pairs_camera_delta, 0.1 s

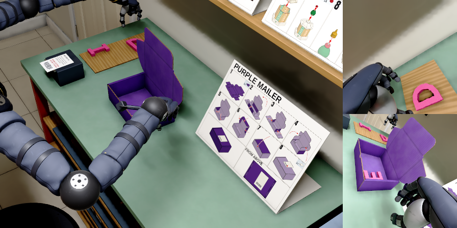R -36 27 1522, 4 62 78, 18 -77 61, 24, tips 15 28 125, 21 66 125, 4 66 125, -12 67 121, -28 69 109. L -172 -399 2037, 0 74 67, -75 44 -49, 45, tips 15 -6 124, 15 -87 125, 6 -44 74, -10 -40 66, -21 -39 60. Base. Camera 1182, -1 -75 -67

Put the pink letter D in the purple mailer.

R: position x=+0 y=+0 z=+0 thumb thumb_x=+0 thumb_y=+1 thumb_z=+0 index index_x=+0 index_y=+0 index_z=+0 middle middle_x=+0 middle_y=+0 middle_z=-1 ring ring_x=+0 ring_y=+0 ring_z=+0 little little_x=+0 little_y=+0 little_z=+0 | L: position x=+7 y=+18 z=+11 grip=+3 thumb thumb_x=+0 thumb_y=+3 thumb_z=+0 index index_x=+0 index_y=-3 index_z=+0 middle middle_x=+0 middle_y=+1 middle_z=-1 ring ring_x=+0 ring_y=+0 ring_z=+0 little little_x=+0 little_y=+0 little_z=+0
